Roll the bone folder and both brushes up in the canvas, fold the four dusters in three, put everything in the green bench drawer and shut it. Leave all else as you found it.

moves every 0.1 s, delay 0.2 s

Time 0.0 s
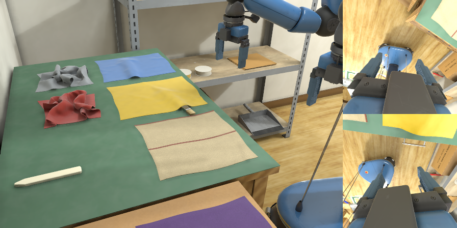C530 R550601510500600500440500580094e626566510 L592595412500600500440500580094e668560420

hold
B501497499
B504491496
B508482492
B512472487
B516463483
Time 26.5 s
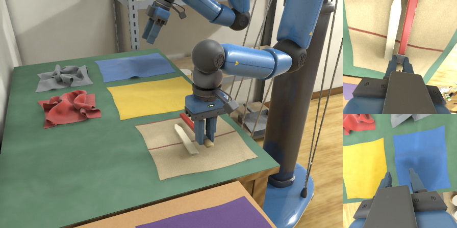C530 R476593552456588484466500594050e569580580 L518621421500600500593500536021e582579467

L488506493500503500500
L493504496
hold
hold
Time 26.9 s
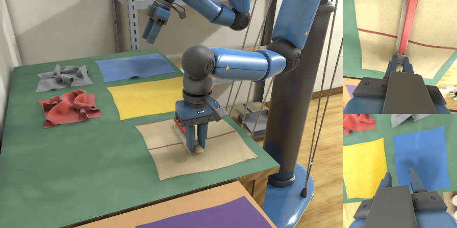C530 R477593552456588484466500594050e569580581 L512623417500600500595500531021e576578463

hold
hold
hold
L500501500
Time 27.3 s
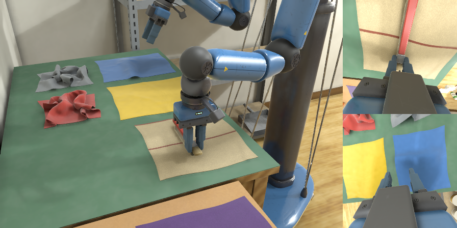C530 R477593552456588484466500594050e569580581 L512623417500600500595500531021e576578463

L500503500
L500503500
L501503500
L501504500
L500504500
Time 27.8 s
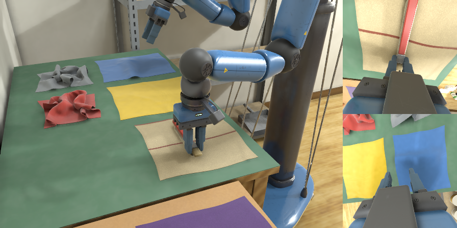C530 R477593552456588484466500594050e569580581 L512624417500600500595500531021e576578463

L500500500
hold
hold
hold
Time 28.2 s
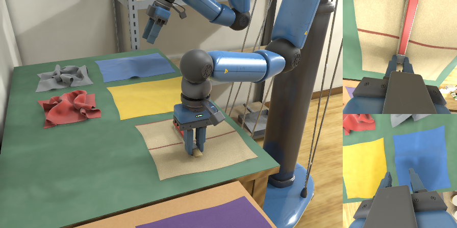C530 R477593552456588484466500594050e569580581 L512624417500600500595500531021e576578463

hold
hold
L500500500500500500516
hold
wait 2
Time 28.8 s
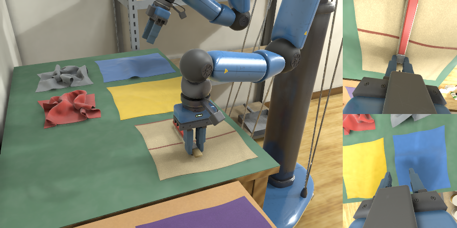C530 R477593552456588484466500594050e569580581 L512624417500600500595500531021e576578463

hold
hold
L500498501
R500502500 L500490501
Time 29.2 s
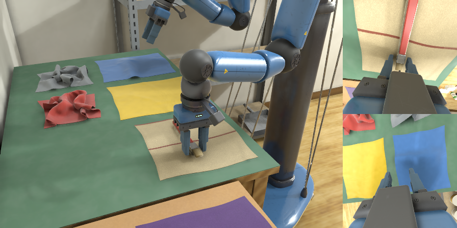C530 R477593552456588484466500594050e569580581 L512625417500600500595500531037e576578463

R500504500 L500481500
R500506500 L500480500
R500507500500500499500 L499485502501500501500
R501508500501500497500 L496490509504500502500
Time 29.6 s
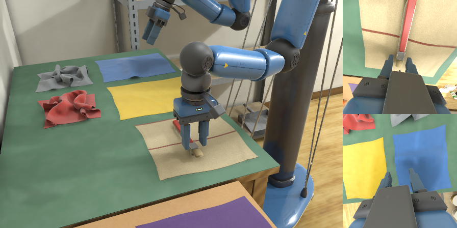C530 R476594552456588484466500594050e570580581 L512619417500600500595500531037e576578462

R501510500502500495497 L493493517506500502500
R500511500503500494497 L488495529507500502500
R499512500503500493500 L484496539508499503503
R499513500502500493500 L481497545508499503500
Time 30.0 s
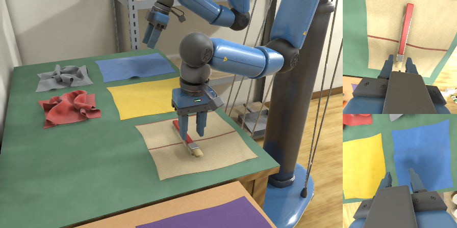C530 R477598552461591486466500594050e569580580 L509615423497600506595501531037e575577462

R499513500502500494500 L479497549507499503500
R500513500502500494500 L479498550507500503500
R500512499502500494500 L480498548508500503500
R499511499502500494500 L482499544508499502500
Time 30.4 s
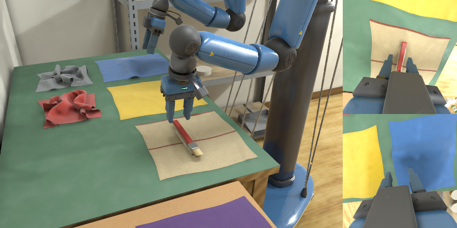C530 R476604552470595489466500594047e564581579 L501614443493598517595501532040e575578466

R499510499502500495500 L483500541507499502500
R500509500502500495500 L483501540507500503503
R500509500502500495500 L484501539507500503500
R500510500502500495500 L484501539507500503500
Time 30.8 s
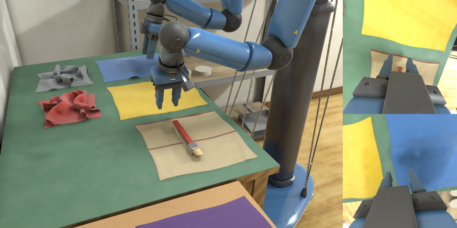C530 R476609552478597492466500594047e560581578 L494614462490596527595500533040e573578469

R500509499502500495500 L484502539507500503500
R500508499502500496500 L484503538507499502500
R500508500502500496497 L484504538507499502500
R500508500502500495500 L484504539507500503500
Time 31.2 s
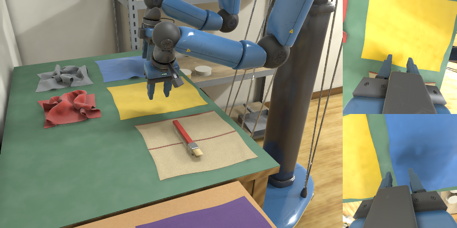C530 R476613551486599495466500594047e557581577 L487615480486592537594501533043e572578471

R500508500501500495500 L484505539506500503500
R500508499501500495500 L484506538506500503500
R500507499502500495500 L484506538507500503503
R500506500502500496500 L484507538507499502500
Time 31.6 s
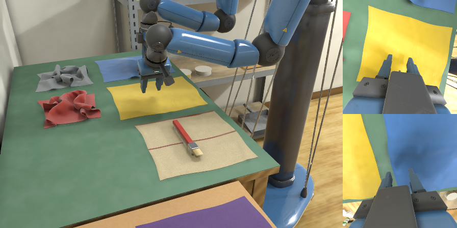C530 R476617551493600497466500594044e554581576 L480617497483588545594501533043e569577474

R500506500502500496500 L485507535506499502500
R500504500 L491504521504500502500
R500501500500500499500 L497501507
hold
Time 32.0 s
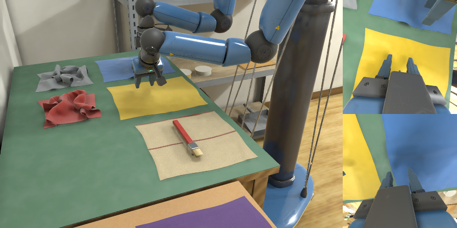C530 R476620551500600500466500594044e550580575 L474620513481583553594500534046e565576477

hold
hold
hold
hold
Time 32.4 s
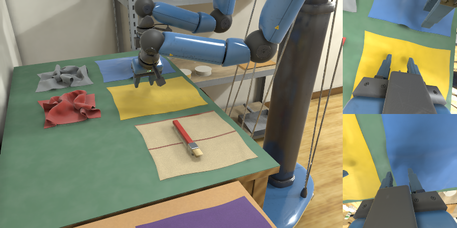C530 R476620551500600500466500594044e550580575 L473620513480582554594500534046e565576477

R500504500
R501509499500500500497
R501510499
R500510500500500500496
R500510500
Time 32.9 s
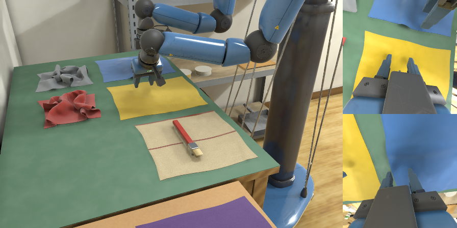C530 R476622551500600500466500594044e550580575 L473620513480582554594501534046e565576477

R500509500
R500505499
hold
hold
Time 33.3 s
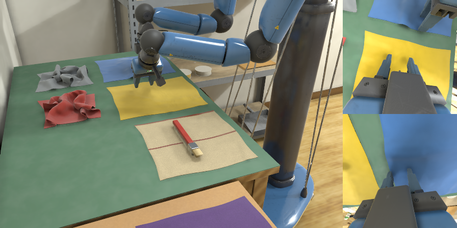C530 R476626551500600500466500594040e551580575 L473620513480582554594501534046e565576477

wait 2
R500501501
R500502501
R501501500
R501501500
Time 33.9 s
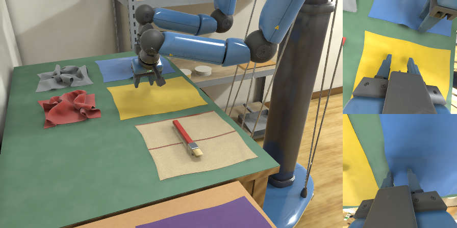C530 R476627551500600500466500594040e551581575 L473620513480582554594501534046e565576477

hold
R500502501500500500493
R499502502
R499502503500500500490
R499502503
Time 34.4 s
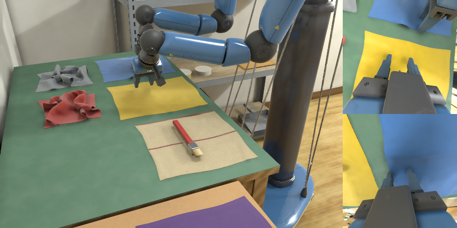C530 R476627551500600500466500594040e551580575 L473620513480582554594501534046e565576477

R499502504
R499502504501500500492
R499502503501500500490
R499502503
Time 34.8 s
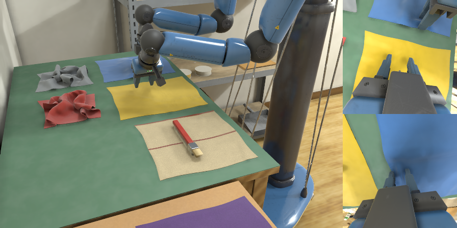C530 R475627552500600500466500594024e551581575 L473620513480582554594501534046e565576477

R499503504500500500492
R499502504
R499502503500500500496
R499503503
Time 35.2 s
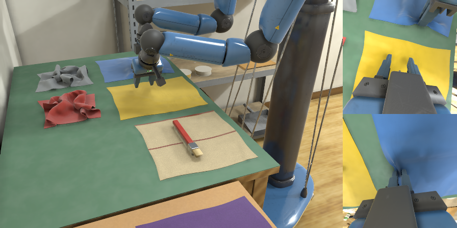C530 R475627553500600500466500594013e551580575 L473620513480582554594501534046e565576477

R499503504501500500497
R499503504
R499503504
R499503504
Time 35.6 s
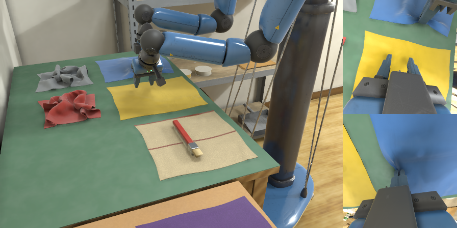C530 R475627554500600500466500594004e551580575 L473620513480582554594501534046e565576477

R499503504
hold
hold
R500502501
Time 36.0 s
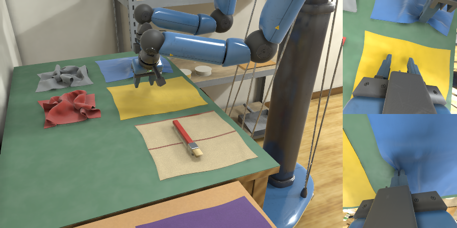C530 R474627555500600500466500594004e551580575 L473620513480582554594501534046e565576477

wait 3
R499494502497500500500
R498487503494501500500
R497484505494501500495
R497484506494500501500
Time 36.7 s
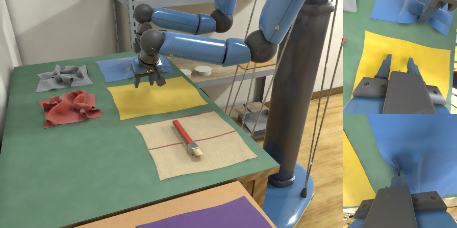C530 R474626556500600498466502594003e551581576 L473620513480582554594501534046e565576477

R496484507493500501500
R494485509492501501500
R492485512492501501500
R491486514492501501500
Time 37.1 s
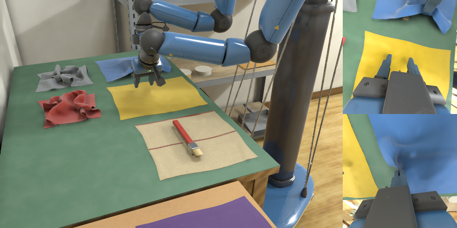C530 R473619558499599488466511594002e550580576 L473620513480582554594501534046e565576477

R490487515492501502500
R490490515493500502500
R490492516493501501500
R490493516493501501500
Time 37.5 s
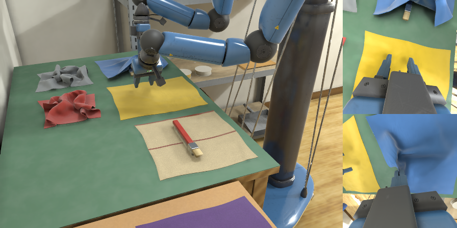C530 R469613564496597476467522592002e547580577 L473620513480582554594501534046e565576477

R490495517494501501500
R490496518494501500500
R490497518493501500500
R490497517494501501500
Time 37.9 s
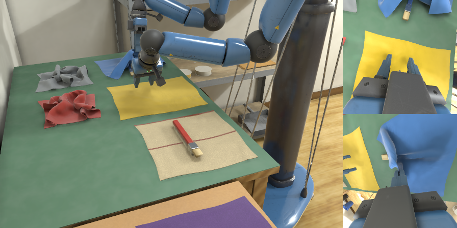C530 R465610570494594467468529590002e543580579 L473620513480582554594501534046e565576477

R493498511
R498499504499500500500
R500500500
hold
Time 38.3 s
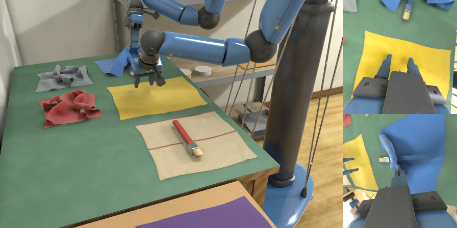C530 R461609578493591459469537587002e539579582 L473620513480582554594501534046e565576477

hold
hold
hold
hold
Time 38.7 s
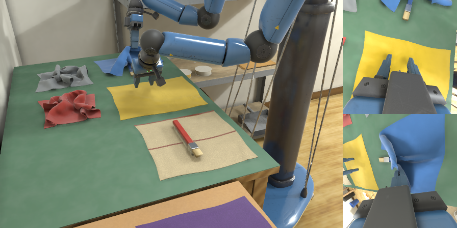C530 R461609578493591459469537587002e538579582 L473620513480582554594501534046e565576477

L495499515497501499497
L489499530494502498495
L486499536493502497500
L486500535493502497500
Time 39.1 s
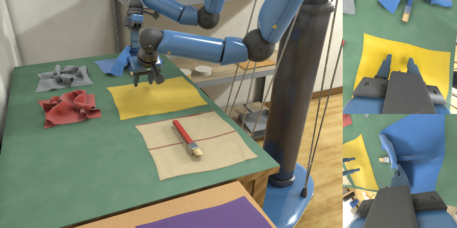C530 R461609578493591459469537587002e538579582 L472620517482584552594501533046e563575478

L487500533493502498497
L489500531493502498495
L490500529494502498500
L489500529494502498500
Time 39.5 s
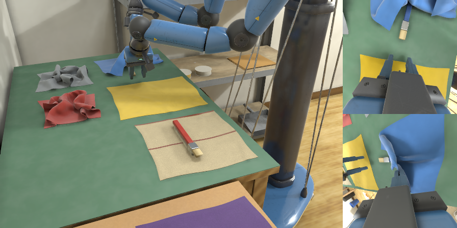C530 R460609579493591459469537587002e538579582 L466620533487590542596500530036e553570486

L489501529495502498500
L490502530496501499500
L491503528496501499500
L493504524496501499497
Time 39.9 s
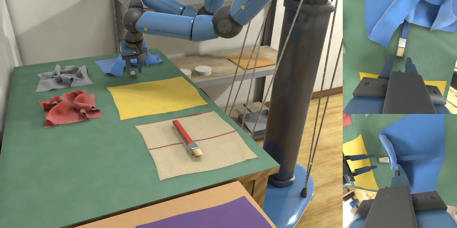C530 R461609578493591459469537587002e538579582 L462621544490593536596500527036e543562495

L495504516497501499500
L497506509
L499508506499500500500
L500509503
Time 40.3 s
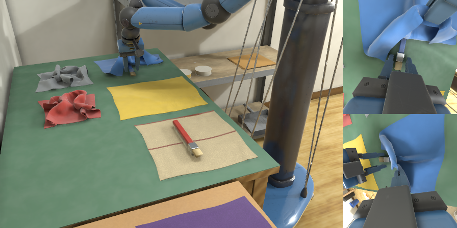C530 R461609578493591459469537587002e538579582 L459623555493595530597499525033e535553503

L500505501
hold
L500500500
L500500500500500500468
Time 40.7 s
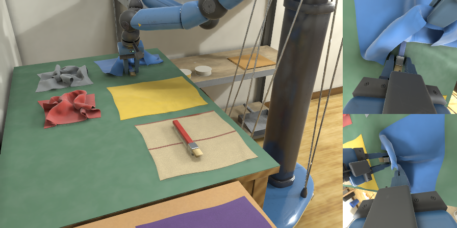C530 R461609578493591459469537587002e538579582 L458626556492595530597500526033e533550505

L500500500
hold
hold
hold
hold
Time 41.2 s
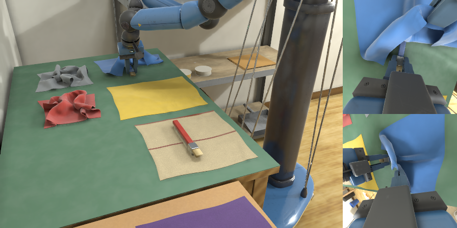C530 R461609578493591459469537587002e538579582 L458626556493595530597500526021e533549506

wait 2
L501497496
L502495491
L504496486
L505498483
L506499478
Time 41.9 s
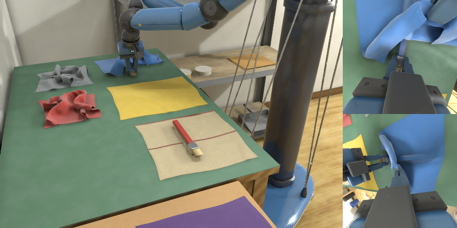C530 R461609578493591459469538587002e538579582 L459625555493595529597500526021e534552504

L507498473
L508499469
L509499466
L510499465
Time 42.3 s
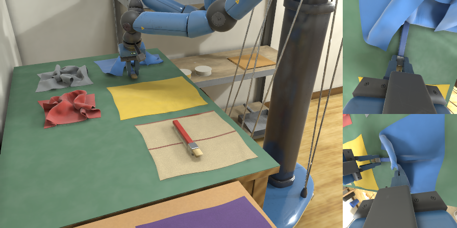C530 R461609578493591459469538587002e538579582 L461624545492595530597500526021e540559498

R501500499 L511499465
R502500497502500500500 L512498466
R503500495504499500500 L513497466
R506500490505499500500 L513496465
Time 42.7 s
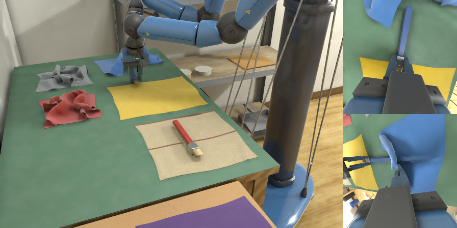C530 R461609578493591459469538587002e539579582 L465624529492595530597500526021e547566490

R510501484505499499500 L514495463500499500500
R512501480505499499500 L515495462
R512502479505499500500 L516495462
R511502480505499500500 L516495463
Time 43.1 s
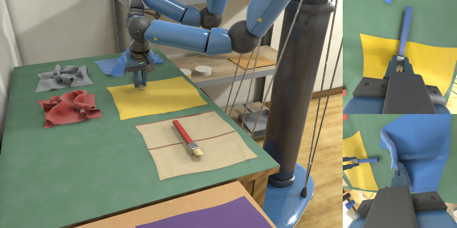C530 R463609574494593465468532589002e541579580 L471622514492595530597500526021e554571483

R510502483505499500500 L516495463
R509503486505499499500 L515496464500499500500
R508505487505500499500 L516497464
R507506488505500499500 L516497464
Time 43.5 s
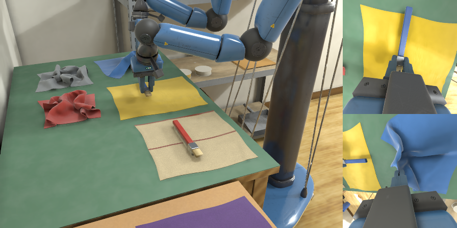C530 R468610565495596473467524591002e546580578 L478620497492595530596500526021e562574477

R506508489505499499500 L517497463
R506509490505499499500 L517498464
R506510491505500500500 L517498464499499499500
R505510493505500500500 L517499464
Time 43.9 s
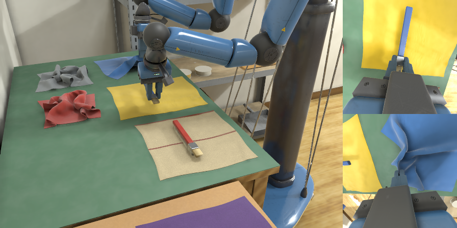C530 R471613560497598480466518592002e549580577 L484618481491595530596500527021e568577473

R504509494505499499500 L517499464500499500500
R503509494505499499500 L516499464
R503508495504500500500 L516500464
R503509496504500500500 L516500464
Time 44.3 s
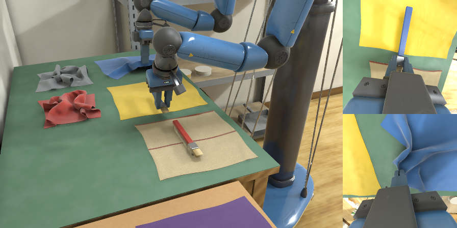C530 R473618557498599488466511593002e550580576 L492618465491595530596500529021e572578469

R503509496504500499500 L516500463499499500500
R503508497503500499500 L516500463
R502508498503500499500 L515500465
R501507499504500500500 L514500467500499499500
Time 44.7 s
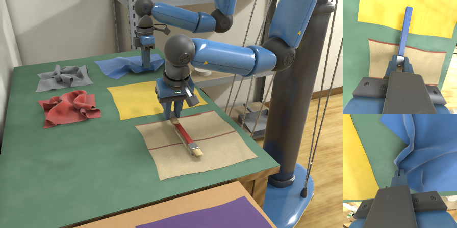C530 R474622554499600494466505594002e551580576 L499618448491595530596500529021e574578466

R501505499503500500500 L513500469
R501504499502500500500 L512500472
R500503500 L511500475
R500502500 L510501478
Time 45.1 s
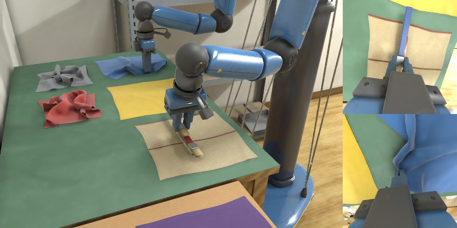C530 R475625554500600499466501594002e551580575 L505618434491595530595500530021e574577461

R500502500 L509501480
L508501481
L506502484
L504501490
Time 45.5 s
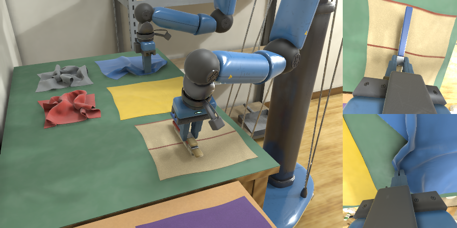C530 R475626554500600500466500594002e551580575 L508618424491595530595499530021e574576458

hold
hold
hold
hold
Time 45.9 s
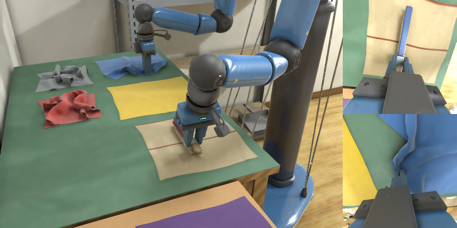C530 R475626553500600500466500594002e551581575 L511619419491595529595500530021e573576456

hold
L500501500
L500503500
L501503501
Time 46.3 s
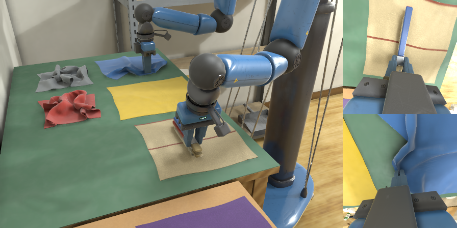C530 R475626554500600500466500594002e551581575 L511619419491595529595500530021e573576456

L501502501
L500502500
L500503500500499500500
L501503500
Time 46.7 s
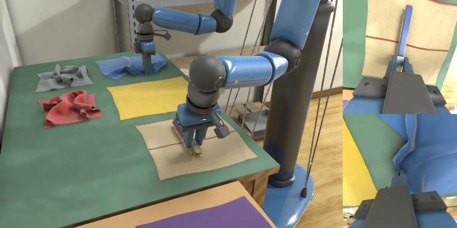C530 R475626554500600500466500594002e551581575 L511620419491595529595500530021e574576456

L501502501
L500500500
hold
hold
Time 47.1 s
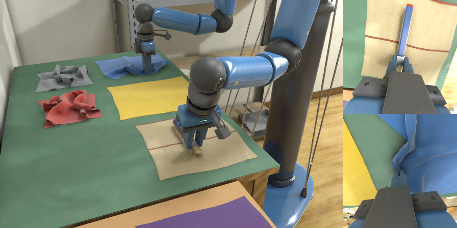C530 R475626554500600500466500594002e551580575 L511621419491595529595500531021e574576456

hold
hold
hold
R500500500500500500528 L500500500500500500516
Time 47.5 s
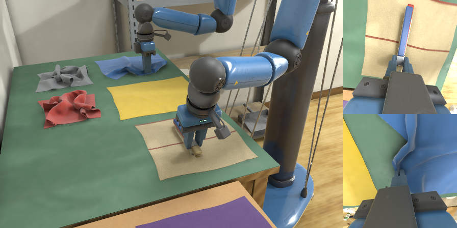C530 R475626554500600500466500594002e551581575 L511621419491595529595499531021e574576456

hold
hold
hold
hold
hold
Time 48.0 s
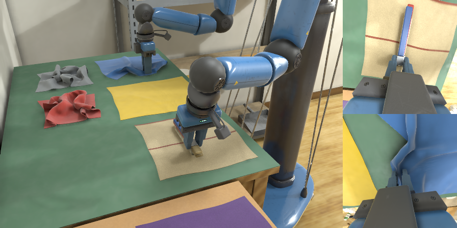C530 R475626554500600500466500594016e551581575 L511621419491595529595499531021e574576456

hold
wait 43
R500495500 L501497500500500501500
R501486499 L501492500499500502500
R501480498 L501488499499500502500
